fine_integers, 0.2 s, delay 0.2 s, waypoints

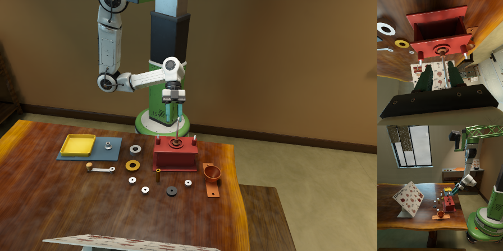R 408 354 188, 56 43 -71, -61 79 0, 38. Base. Camera 1127 753 800, -72 -33 -61, -49 87 11
40793,35366,18826,-7701,22540,3174,3836,0,0,0

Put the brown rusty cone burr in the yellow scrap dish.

41041,36672,18140,-7838,22498,3249,3836,12,-30,2
